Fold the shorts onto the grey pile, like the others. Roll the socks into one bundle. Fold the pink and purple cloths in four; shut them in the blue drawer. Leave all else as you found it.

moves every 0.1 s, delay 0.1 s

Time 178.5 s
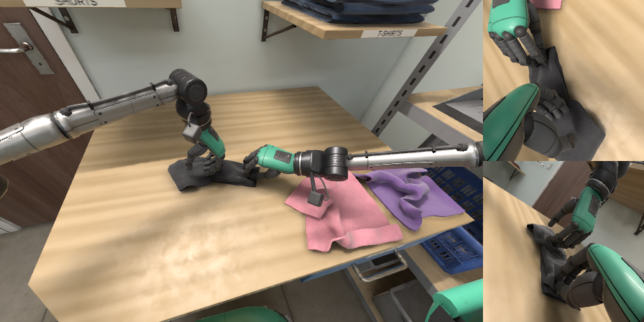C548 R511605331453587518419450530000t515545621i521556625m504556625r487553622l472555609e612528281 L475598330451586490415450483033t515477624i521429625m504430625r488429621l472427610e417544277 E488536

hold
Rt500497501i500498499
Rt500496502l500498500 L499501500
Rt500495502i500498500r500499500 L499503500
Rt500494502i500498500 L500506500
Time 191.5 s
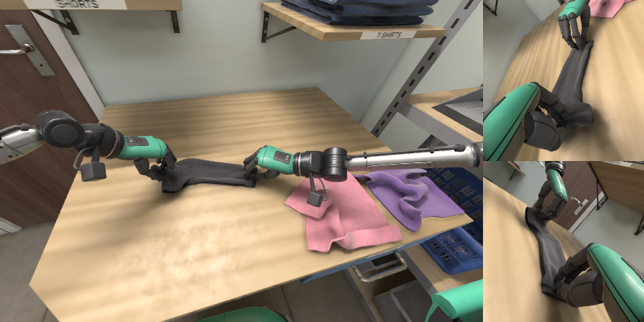C547 R511606331453586518419450530000t515545622i521556626m504554625r487549622l473551609e612529282 L453597323501600501421501439004t515462623i521443625m504443625r487447622l472447609e382547241 E488536

L508495506490502513500
L508496506491503514500
L509497505492505514500
L510498505492505514500
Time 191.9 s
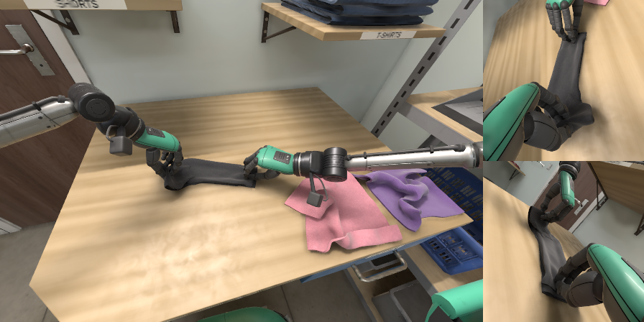C547 R511606331453586518419450530000t515545622i521556626m504554625r487549622l473551609e612529282 L455596325480597487420476445004t515462623i521444625m504443625r487448622l472447609e391543256 E488536

L510499506492505513500
L510499506492505513500
L509499505492505512500
L508500504494504510500
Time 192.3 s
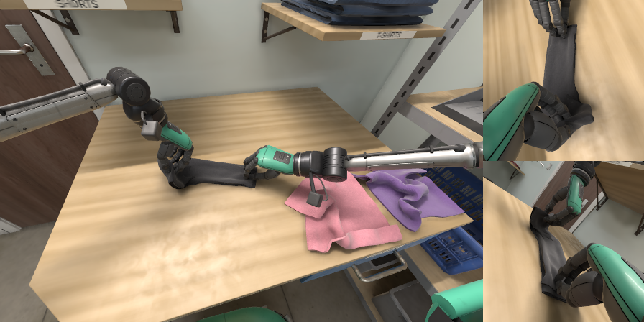C547 R511606331453586518419450530000t515545622i521556626m504554625r487549622l473551609e612529282 L458595327464591479422458453004t516462623i521444625m504443625r487448622l472447609e399541265 E488536

L505500503497502506500
L502500501499501503500
hold
hold
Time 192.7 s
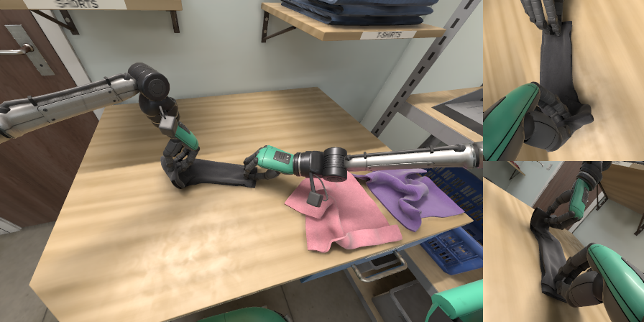C547 R511606331453586518419450530000t515545622i521556626m504554625r487549622l473551609e612529282 L460595328457587476425450457004t516462623i521444625m504443625r487448622l472447609e405540270 E488536

hold
L502500501499501502500
L504501502498502504500
L507501503497504507500
L509502504496505509500
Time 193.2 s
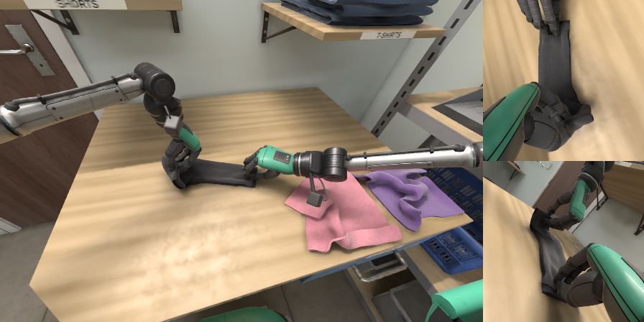C547 R511606331453586518419450530000t515545622i521556626m504554625r487549622l473551609e612529282 L460595328453585475426447459004t516462623i521444625m504443625r487448622l472447609e407539271 E488536

L511503504495507511500
L512504504494507512500m500504499
L512504504495507512500e532494515
L512505504495507512500
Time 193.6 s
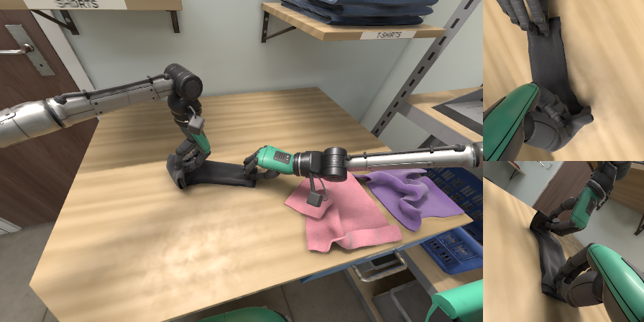C547 R511606331453586518419450530000t515545622i521556626m504554625r487549622l473551609e612529282 L465596330437573474433432472004t516462623i521444625m504443625r487448622l472447609e421537279 E488536

L511505504496507511500t501486495i499509497m500504498
L512507504497507511500
L511508504497507510500r500501499
L511509503497507509500
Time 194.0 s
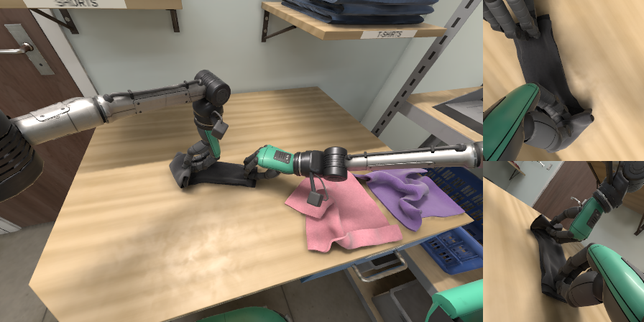C547 R511605331453586518419450530000t516545622i521556626m504554625r487549622l473551609e612528282 L468598331425562477441422481003t516462623i521444625m504444625r487448622l472447609e430537282 E488536

L508508502498506507500r500501500
L505506501499504505500l500501500
hold
L501501501500501501500
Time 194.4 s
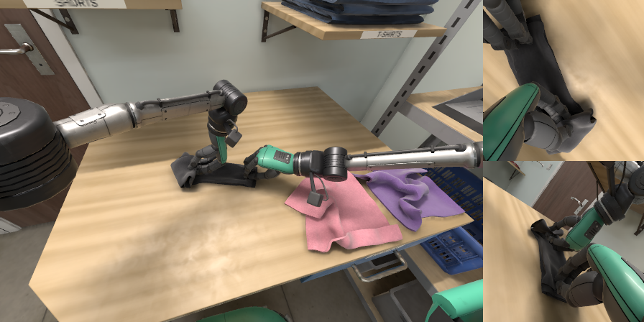C547 R511605331453586518419450530000t516545622i521556626m504554625r487549622l473551609e612528282 L471600332419555480447416487003t516462623i520444625m504444625r487449622l472447609e439538284 E488536

hold
L500500500
hold
hold
